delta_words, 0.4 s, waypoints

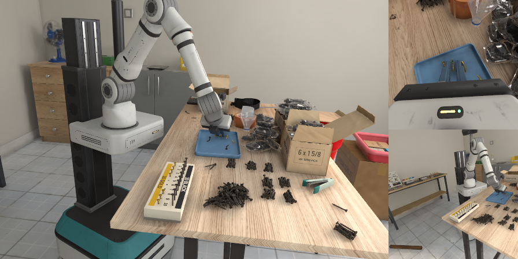R 123 392 1092, 28 70 65, 92 -1 -39, 12. Base. Camera 412, 1 33 94, 100 -4 0

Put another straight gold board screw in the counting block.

R right 0 tipaway 0 close 11 B500500500
